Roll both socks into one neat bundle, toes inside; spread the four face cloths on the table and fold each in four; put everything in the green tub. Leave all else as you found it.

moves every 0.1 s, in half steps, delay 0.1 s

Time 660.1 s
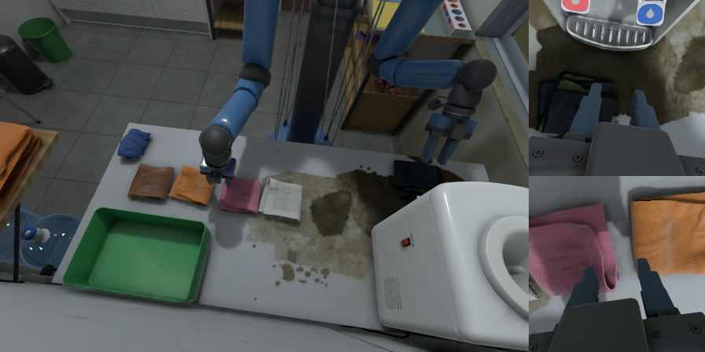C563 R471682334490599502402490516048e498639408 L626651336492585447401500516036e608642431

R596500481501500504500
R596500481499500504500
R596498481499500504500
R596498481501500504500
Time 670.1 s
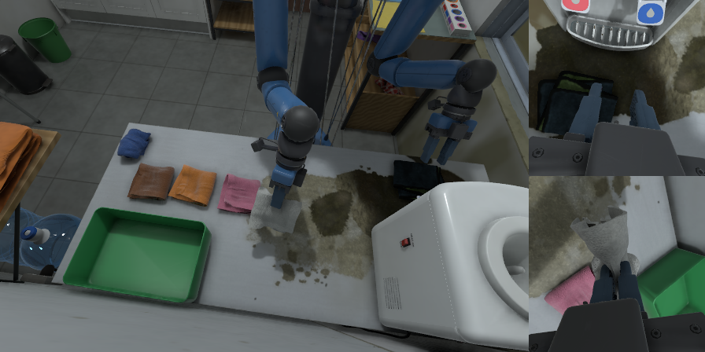C563 R512653304485589456467454418010e511637401 L626651336492585447401500516036e608642431

R492486489491474506500
R495490493493482504500
R497494496496490501500
R500498498
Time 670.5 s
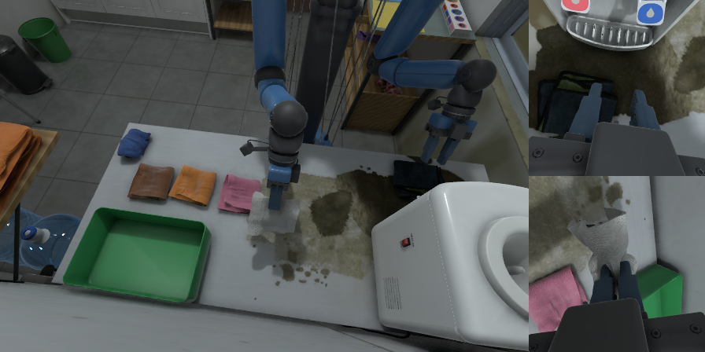C563 R510651302491585448485447416010e509638403 L626651336492585447401500516036e608642431

hold
hold
hold
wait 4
R493490487
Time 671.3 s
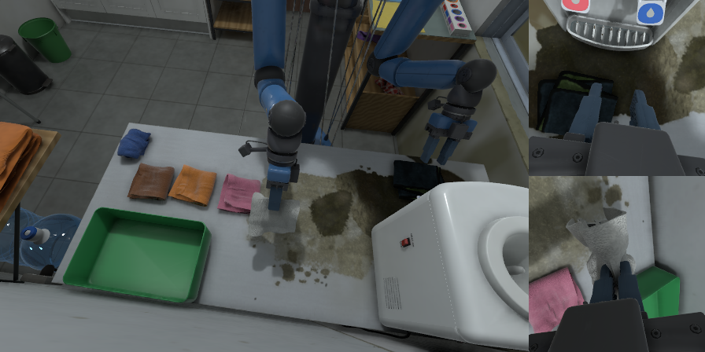C563 R510651302492585448486447416010e509638403 L626651336492585447401500516036e608642431

R484482473504500499500
R475472456508500498500
R468466443508498500500
R465464438506498501500
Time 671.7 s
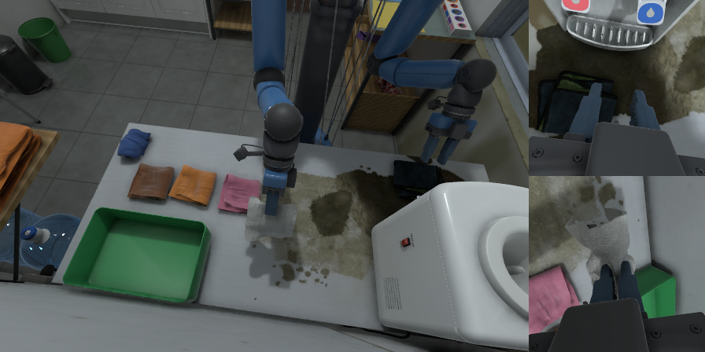C563 R507647296492586450486449415010e508634396 L626651336492585447401500516036e608642431

R467468435506500499500
R466472433
R468476433502500500500
R475484446
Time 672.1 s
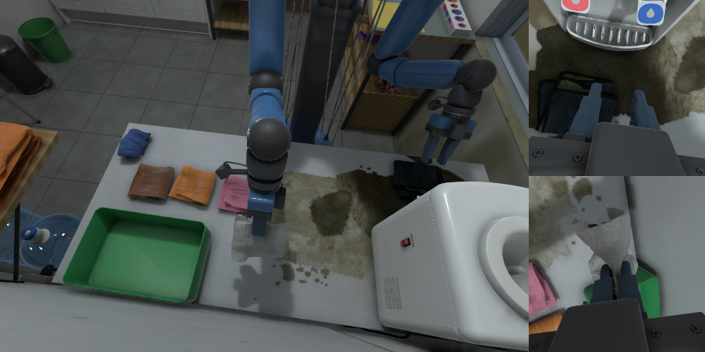C563 R499640282493588454486453413010e505625380 L626651336492585447401500516036e608642431

R482488461
R490494480
R497496495
hold
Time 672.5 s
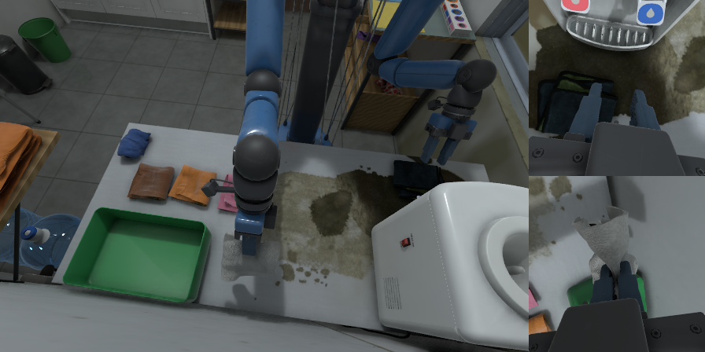C563 R495638272493589454485454412010e503618372 L626651336492585447401500516036e608642431

hold
hold
R500500500502500500500
hold
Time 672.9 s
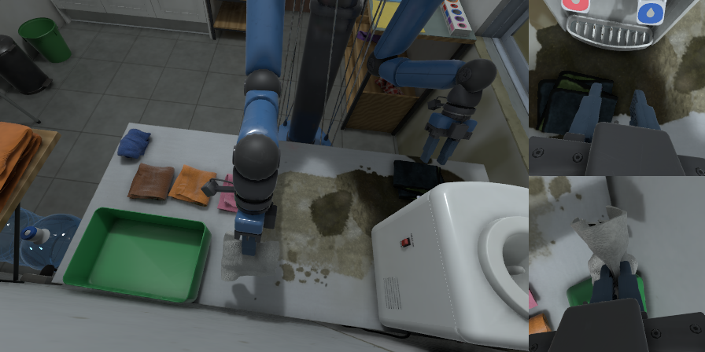C563 R495638273493589454485454413010e503618372 L626651336492585447401500516036e608642431

hold
hold
hold
hold
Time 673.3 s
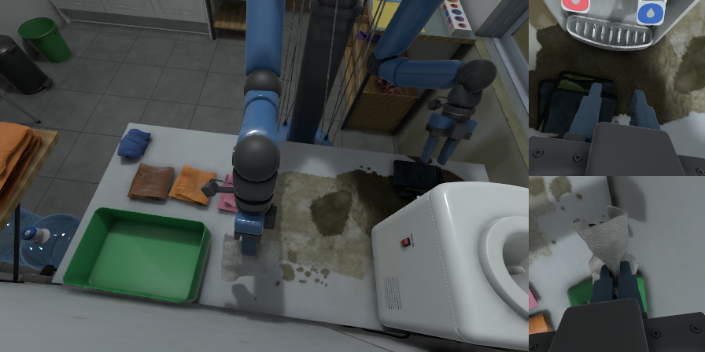C563 R495638272493589455485454412010e503618372 L626651336492585447401500516036e608642431

B500496500
B501487500
B502474500
B503462500
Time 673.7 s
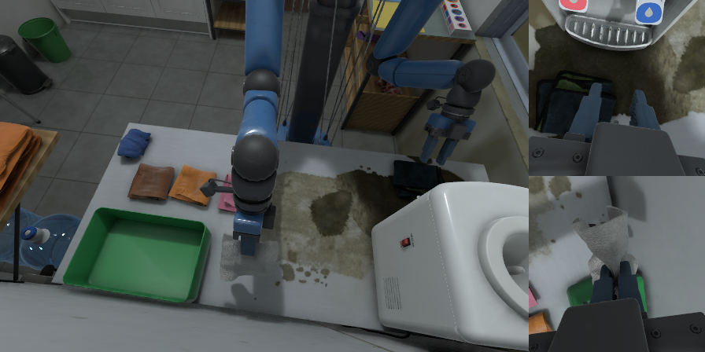C563 R494638273492589455485454412010e501618372 L624652336491585447401500516036e606642432

B504452500
B504445500
B504441500
B504441500
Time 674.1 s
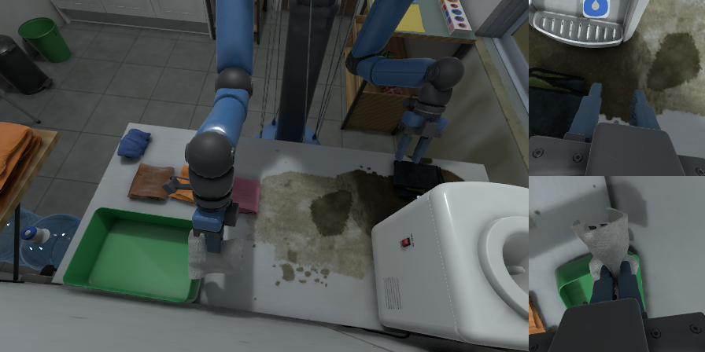C563 R473638274493589455485454412010e481618374 L604651338492585447401500516036e586642433

B505445500
B504451500
B503459500
B502469500
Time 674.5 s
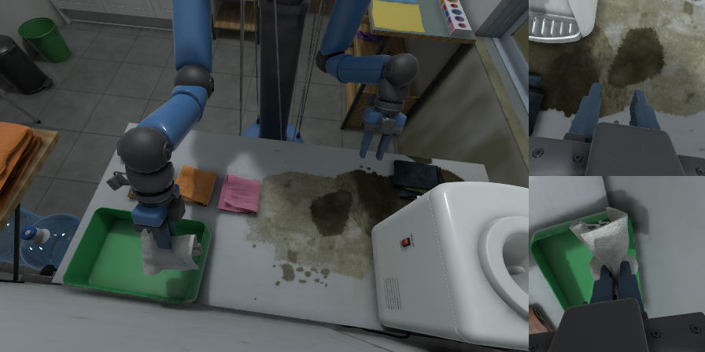C563 R448638277493589455485454412010e456618376 L578651340492585447401501516036e561642435

B502481500
hold
hold
hold
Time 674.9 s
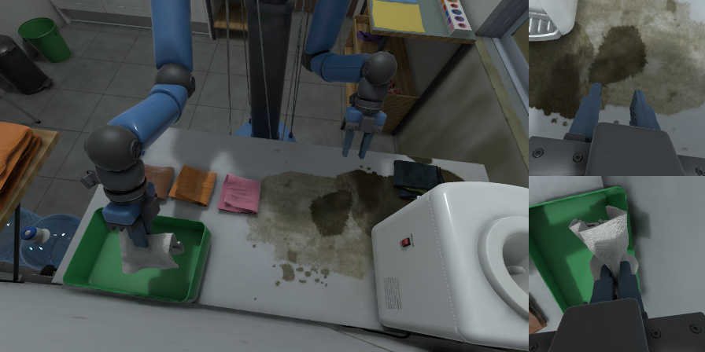C563 R438638277493589455485454412010e447618377 L568651341492585447401501516036e552642436

hold
hold
hold
hold
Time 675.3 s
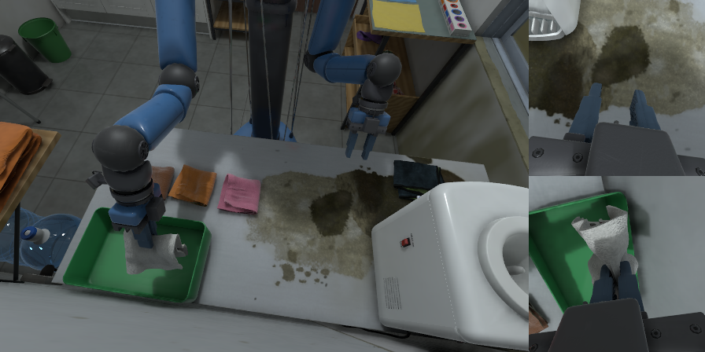C563 R440638277493589455485454412010e447618377 L571652340492585447401500516036e552642436

hold
hold
hold
hold
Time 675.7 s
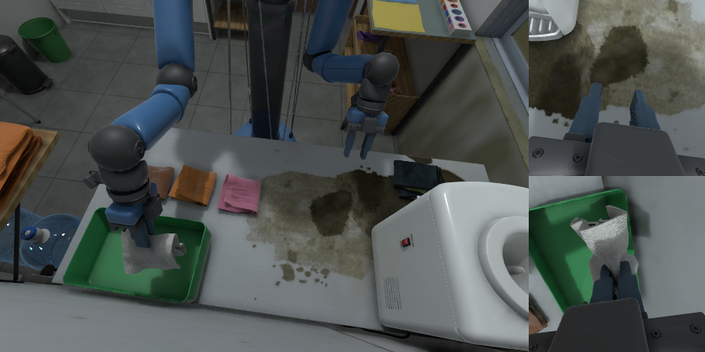C563 R439638277493589455485454412010e447618377 L570651340492585447401500516036e552642436

hold
hold
R498512498
R497526496
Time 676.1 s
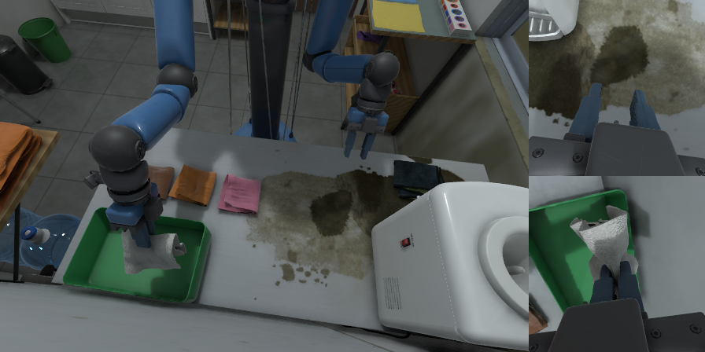C563 R439638277493589455485454412010e447618377 L570651340492585447401500516036e552642436

R495542495
R492550491498500500500
R491554485496500501500
R491550477494500501500
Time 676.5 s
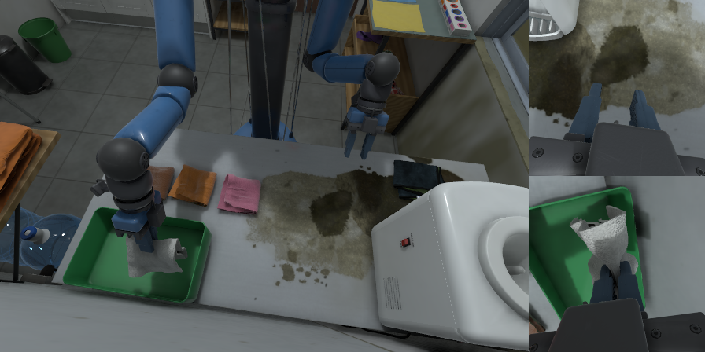C563 R438646276493589455485454412010e447619378 L570651340492585447401500516036e552642436

R491544467494498501500
R491536457492498502500
R493532453492500502500
R495534452492500502500
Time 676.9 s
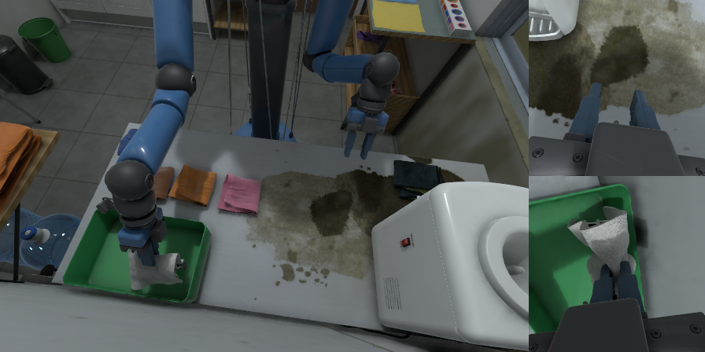C563 R436656269492587451486450414010e446618376 L570651340492585447401500516036e552642436

R493534453490500502500
R494534458490500502500
R497532474
R500526490
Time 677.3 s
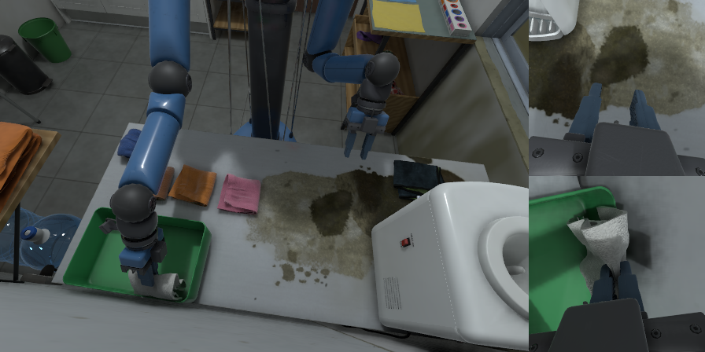C563 R434665259491584446486445417010e445611370 L570651340492585447401500516036e552642436

R500514498
hold
R500498500
hold
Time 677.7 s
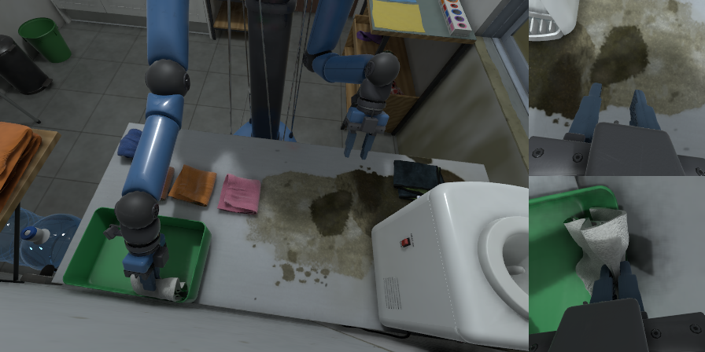C563 R434668257491583445486445418010e445609369 L570651340492585447401500516036e552642436

hold
R502502510
R505506524502500500500
R507512537506500499500
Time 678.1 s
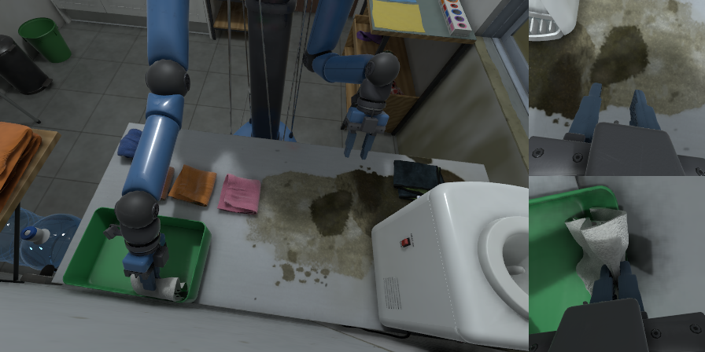C563 R434669259491583446486445418010e445612371 L570651340492585447401500516036e552642436

R507514544508500498500
R507522546512500500500
R507528544514500499500
R507526533512500498500
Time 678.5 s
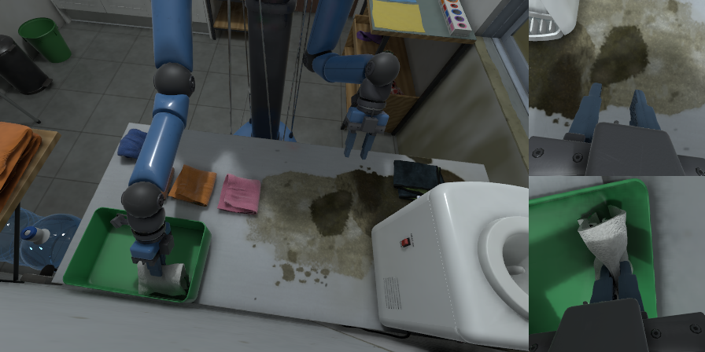C563 R436672267492587451486450415010e446617375 L570651340492585447401500516036e552642436

R504520522508500498500
R500510512506498499500
hold
hold
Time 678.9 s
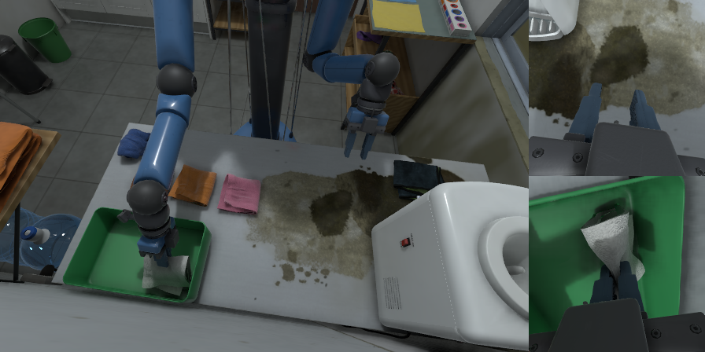C563 R437677272493590457486456411010e446619377 L570651340492585447401500516036e552642436

R500500500
hold
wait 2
R501508506504500499500
R503520514510500500500
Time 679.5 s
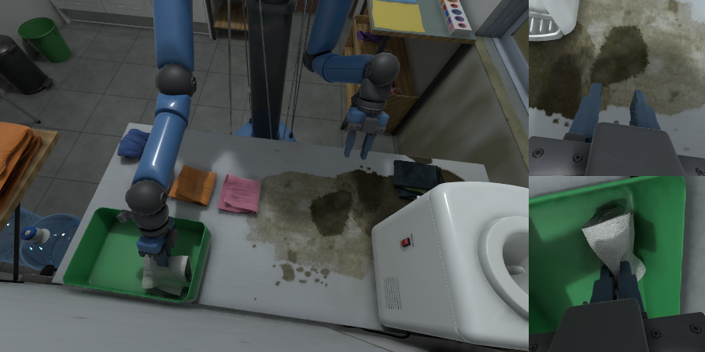C563 R437677272493590457486456411010e446619377 L570651340492585447401500516036e552642436

R504532522514500499500
R505540526518500497500
R503544526522500496500
R503542524522500496500
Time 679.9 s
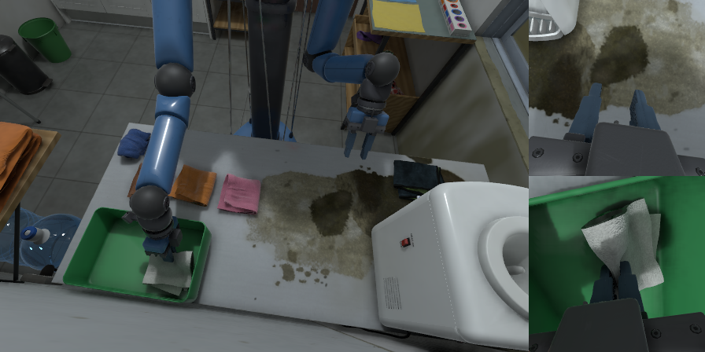C563 R437685277495594467485467407010e446617376 L570651340492585447401500516036e552642436

R504534520518500497500
R503524514514500499500
R502512508508500500500
hold
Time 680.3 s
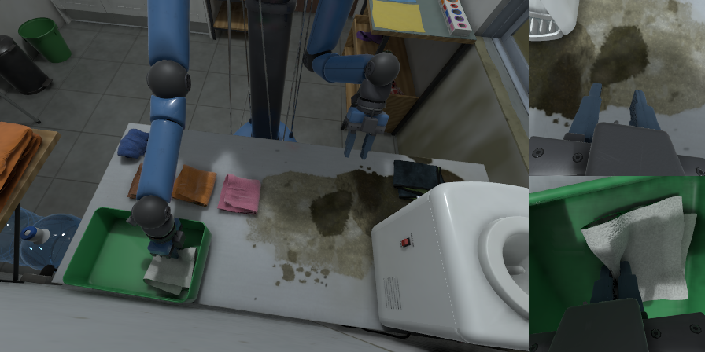C563 R438692281496598479484479403010e445609369 L570651340492585447401500516036e552642436

hold
hold
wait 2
R500500502500500500531
R501500506
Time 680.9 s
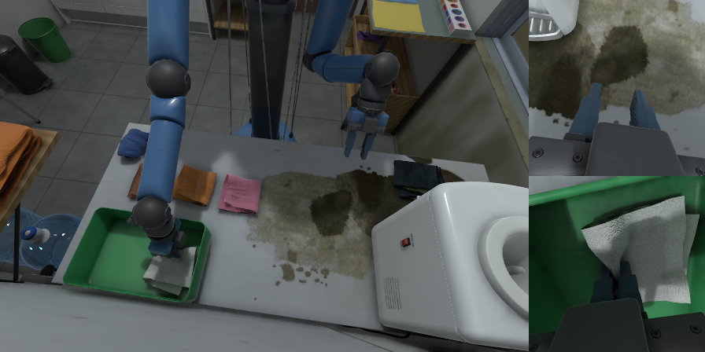C563 R438692281496598479484479404010e445610369 L570651340492585447401500516036e552642436

R500498508
R500496508
R501494506
R501492506
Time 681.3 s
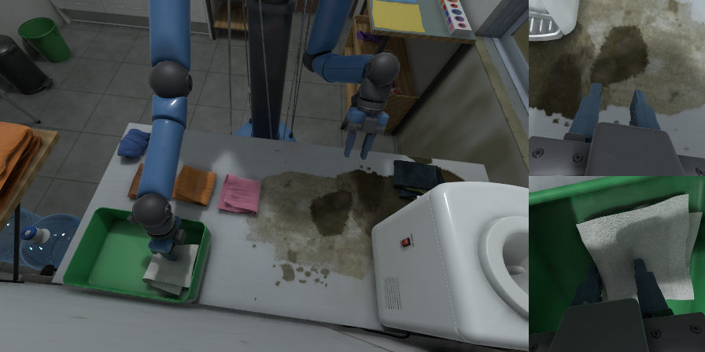C563 R438691282496598479484479403041e446612371 L570651340492585447401500516036e552642436

R501484506
R501476504
R501462506
R502448508
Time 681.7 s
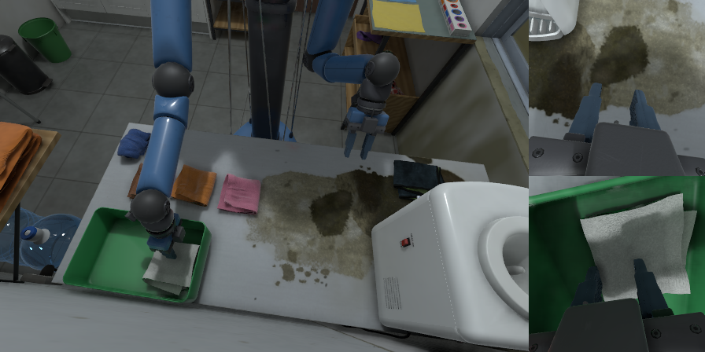C563 R438687283496598479484479403041e446615373 L570651340492585447401500516036e552642436

R502434508
R502428510498500500500
R502426510496500501500
R502436510496500501500
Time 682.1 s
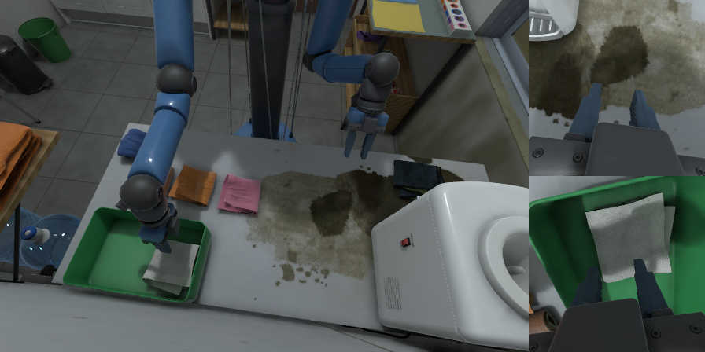C563 R439672285496597478485477404041e446619377 L570651340492585447401500516036e552642436

R501460506
hold
hold
hold
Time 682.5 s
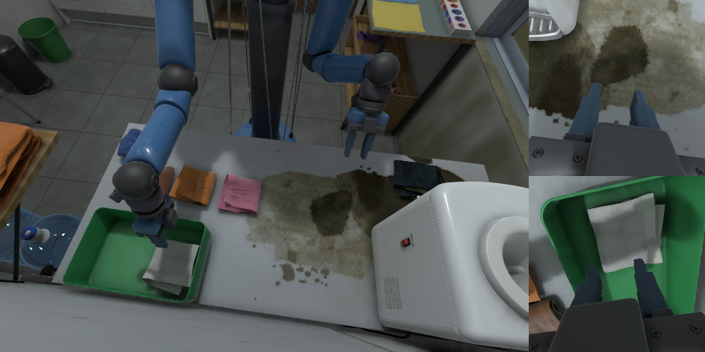C563 R439665286496597477485476404041e446620379 L570651340492585447401500516036e552642436

R509500506500508500508
R519498515500518498500
R531498524500526498500
R541496531502534500500
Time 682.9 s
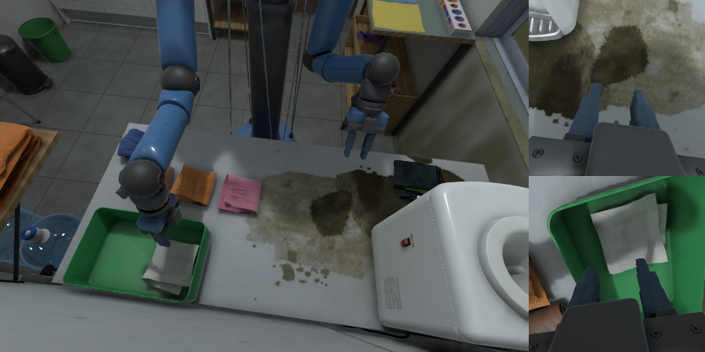C563 R443665289494597477473476407049e449622381 L570651340492585447401500516036e552642436

R545498534502536500500
R545498532502536500500
R545498532502536500500
R545498532502538500500
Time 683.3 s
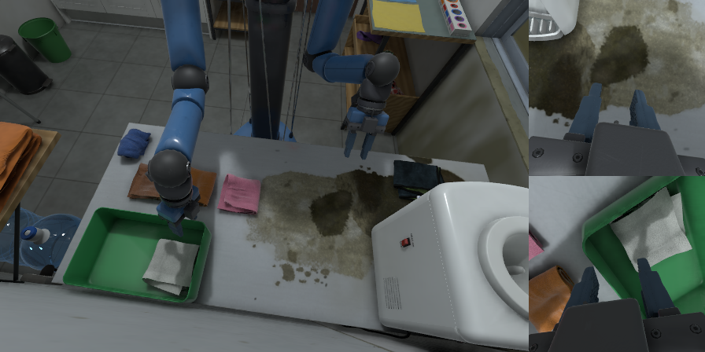C563 R452665295489597480451477416049e453625384 L570651340492585447401500516036e552642436

R545500534502538498500
R546504536502536498500
R548508535502536498500
R548512535502536500500
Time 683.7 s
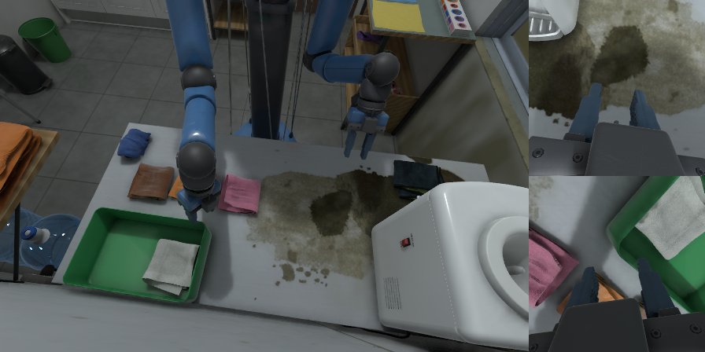C563 R462665303485598485429479433049e458627388 L570651340492585447401500516036e552642436

R550518537502536498500
R552522537502536498500
R552526537502536498500
R551528539502538498500
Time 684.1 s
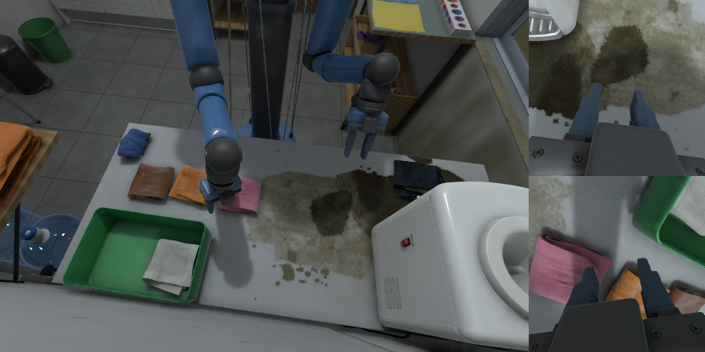C563 R475670311483598491412480458049e464629392 L570651340492585447401500516036e552642436

R551528539502538498500
R552528537502536498500
R550526535502536498500
R545528534500536498500
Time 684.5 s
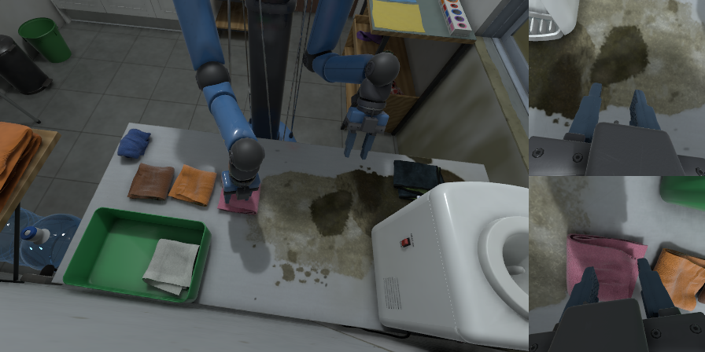C563 R485676319482598496404482480049e467630395 L570651340492585447401500516036e552642436

R543538534500534500500
R544546536500532502500
R537542531501526504500
R525534522501520504500
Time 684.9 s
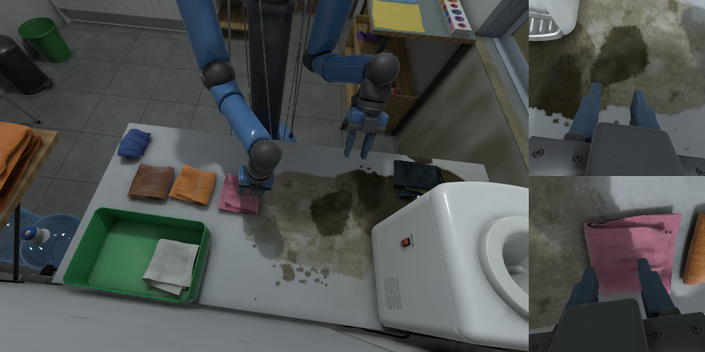C563 R494684326481598501402481505049e470631397 L570651340492585447401500516036e552642436

R512518510
hold
hold
hold
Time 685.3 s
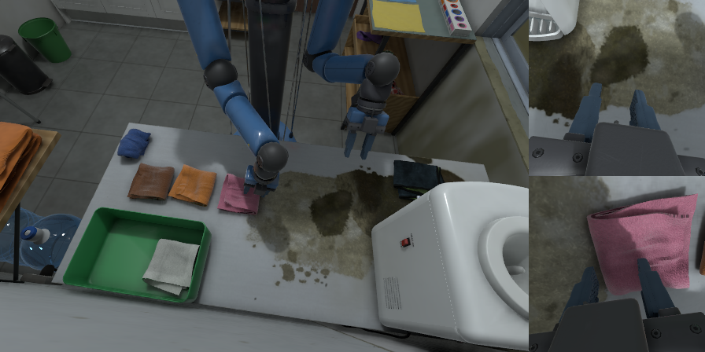C563 R497688328479598502403479511049e472630398 L570651340492585447401500516036e552642436

hold
R500510500
R502520500500502500500
R504530499
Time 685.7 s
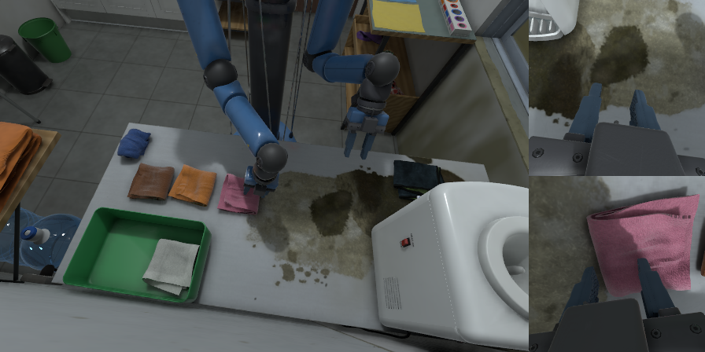C563 R497690328479598503403479512049e472630398 L570651340492585447401500516036e552642436

R504536499
R504532499
R504522499
R502512500
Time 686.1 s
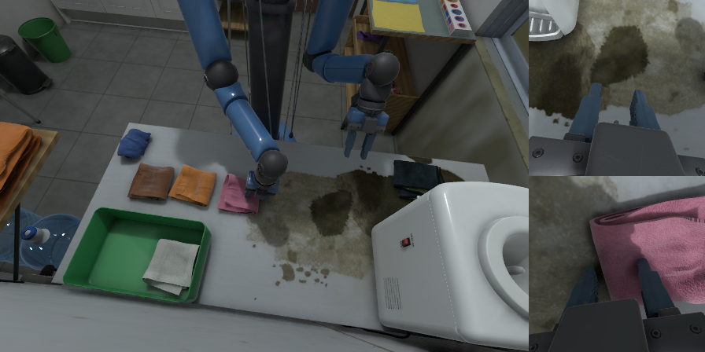C563 R497696328479598503403479512049e473630397 L570651340492585447401500516036e552642436

hold
hold
R490502502500498510480
R484502503502498520500
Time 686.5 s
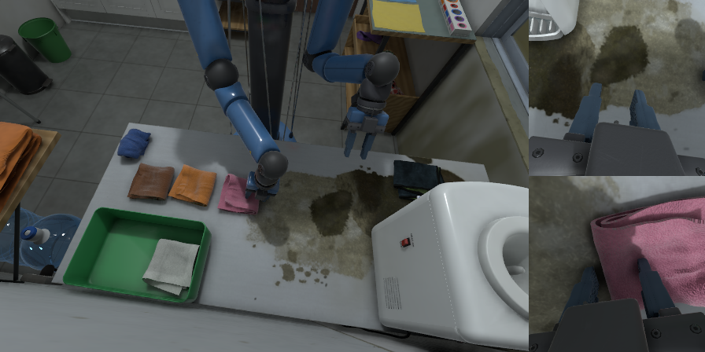C563 R497697328478598502403478512049e473629397 L570651340492585447401500516036e552642436

R486502503503500516500
hold
hold
hold
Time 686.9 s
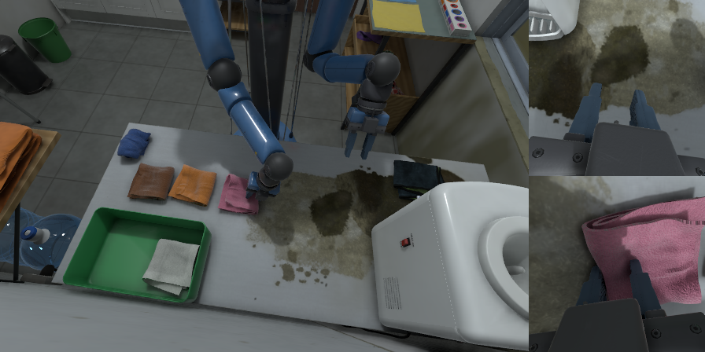C563 R495697328470595504405469512030e475628395 L570651340492585447401500516036e552642436

hold
hold
hold
R492504502501500516490
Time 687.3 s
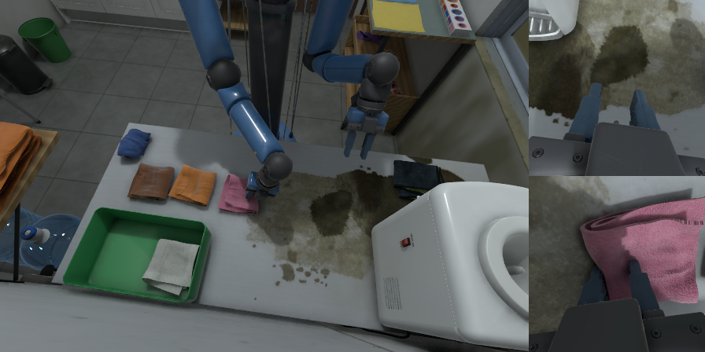C563 R495697328469595503406469511030e475628395 L570651340492585447401500516036e552642436

R484504503503500528490
R484504503502500522490
hold
R492506502500500502490
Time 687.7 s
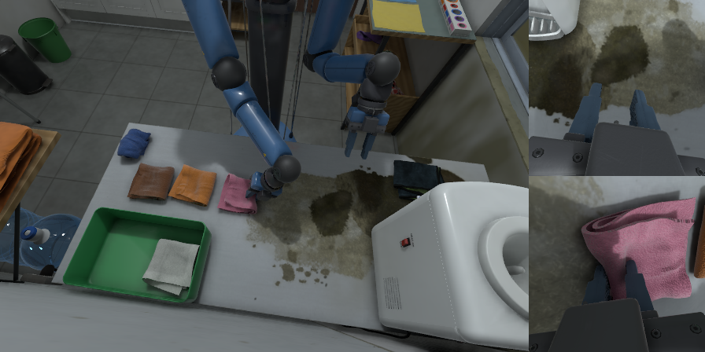C563 R494697329457590505411457511022e479625392 L570651341492585447401500516036e552642436

R494504501500500500490
R494504501500500502490
hold
hold
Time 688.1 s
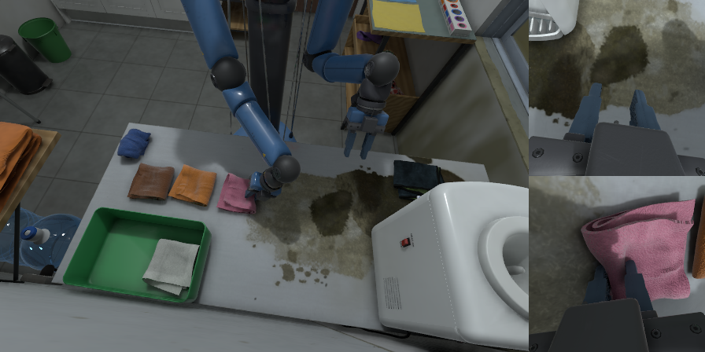C563 R493697329456590505411456511019e479625392 L570651341492585447401500516036e552642436

R498504500500500498492
R498504500500500498492
R498504500500500500492
hold
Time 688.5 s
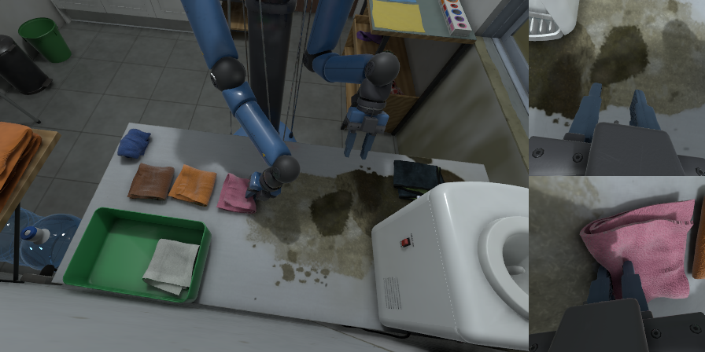C563 R493697329457590505411456511016e479625392 L570651340492585447401500516036e552642436

R500504500502500500493
R500504500502500500493
R498504500500500498493
R498504500500500498500
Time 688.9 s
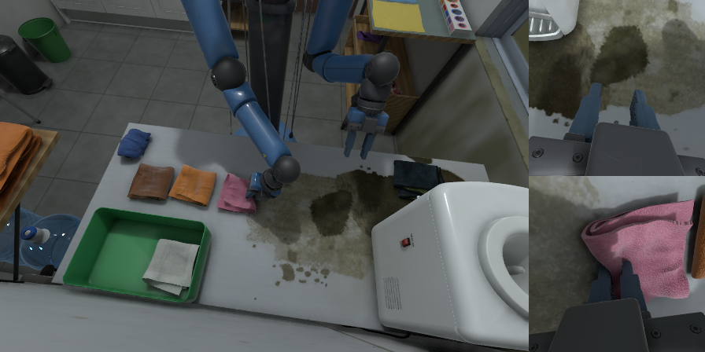C563 R493697329456590505411456511014e479624392 L570651340492585447401500516036e552642436

hold
hold
R498494500501500494500
R496482501500500488500
R494470501498500482500
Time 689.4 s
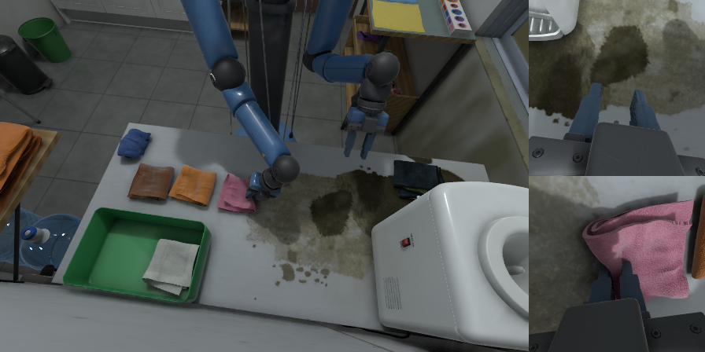C563 R493696328458591505410458511012e478625393 L570651340492585447401500516036e552642436

R492458502497500476500
R490452500497500474500
R487454496497498474500
R485454495497496474500
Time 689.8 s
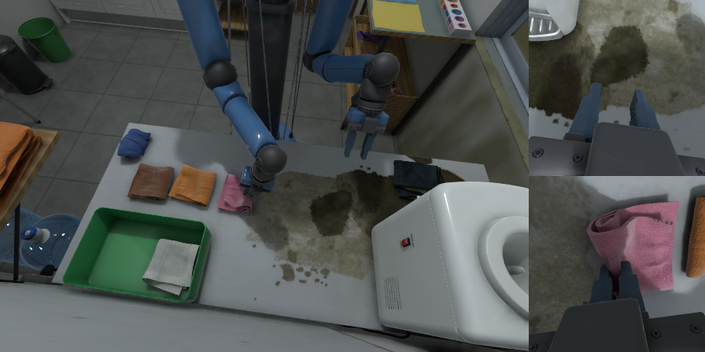C563 R491687328476597502404476512011e469632399 L570651340492585447401500516036e552642436

R485456495497496476500
R487464494498498480500
R491476496499498486500
R496488499500498492500
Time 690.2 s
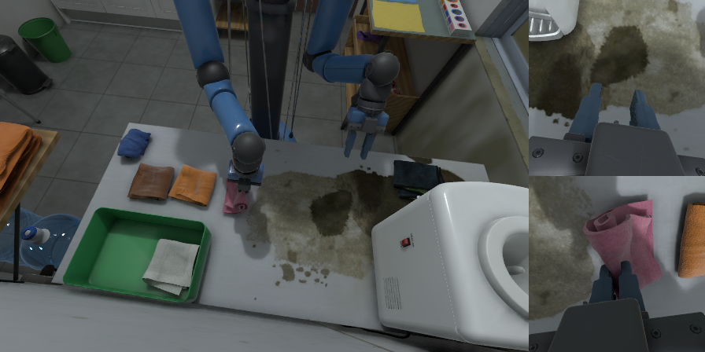C563 R488678327493600500401493510011e464634401 L570651340492585447401500516036e552642436

hold
hold
hold
hold
R500498500
